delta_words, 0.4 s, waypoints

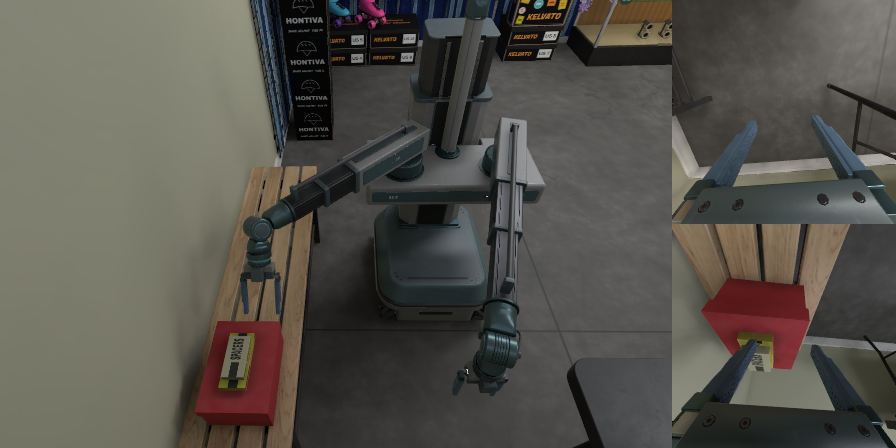R -248 991 587, -2 82 -57, 100 0 -3, 80. L 310 1034 366, 0 100 0, 100 0 -3, 80. Camera 1624, -3 74 68, 100 4 0

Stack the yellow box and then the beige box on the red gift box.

R right 24 down 1 away 53 tipaway 0 L right 0 tipaway 0
